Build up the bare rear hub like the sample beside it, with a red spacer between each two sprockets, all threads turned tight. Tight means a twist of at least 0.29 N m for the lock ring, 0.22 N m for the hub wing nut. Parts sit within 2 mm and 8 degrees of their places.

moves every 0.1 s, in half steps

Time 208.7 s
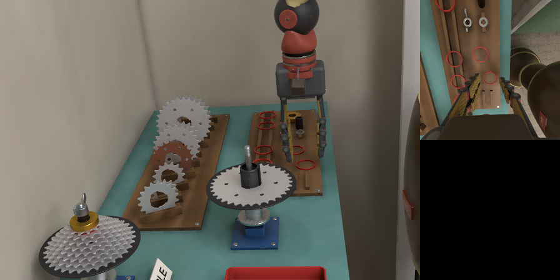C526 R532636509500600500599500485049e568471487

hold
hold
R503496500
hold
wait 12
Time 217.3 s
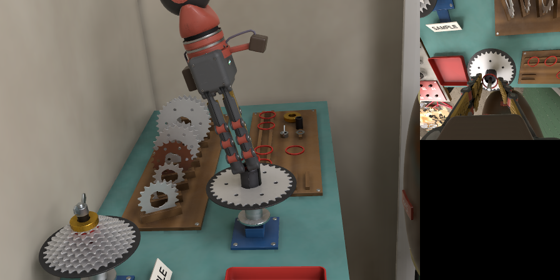C526 R500608456522597487518509598040e559466462

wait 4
R501498502
R500500503
R500502503
R503502500
R506502501501500504500
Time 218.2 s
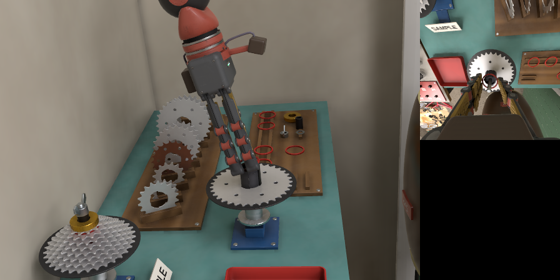C526 R500609456522597487518509598040e558467462

R508500501502500509500
R508500501502500516500
R506500501502500523500
R506504501505500526500
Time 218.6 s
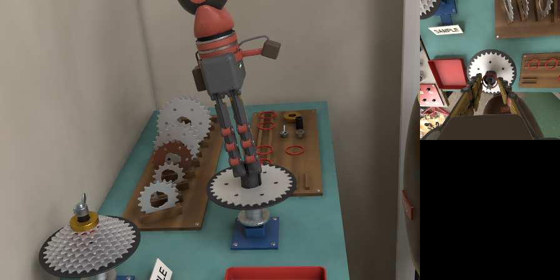C526 R501610456511599488517510598040e564464461

R507508502505500526500
R504516502503500518500
R501524502500500507500
R501524502
